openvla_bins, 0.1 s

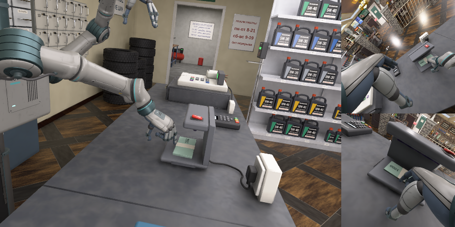R -30 98 880, -9 85 52, 98 16 -9, 52, tips 15 -1 122, 15 95 120, 6 36 87, -9 31 79, -18 32 70. L -117 -347 904, -12 94 32, -99 -14 6, 93, tips 15 10 122, 21 -103 119, 4 -105 123, -13 -106 119, -28 -102 98. Camera 410, 12 -94 -32

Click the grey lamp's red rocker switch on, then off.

125 120 123 128 128 128 143 128 128 128 128 128 128 128 128 128 128 128 128 128 128 128 128 128 128 128 128 128 255 128 128 128 128 128 128 128 128 128 128 128 128 128 128 128
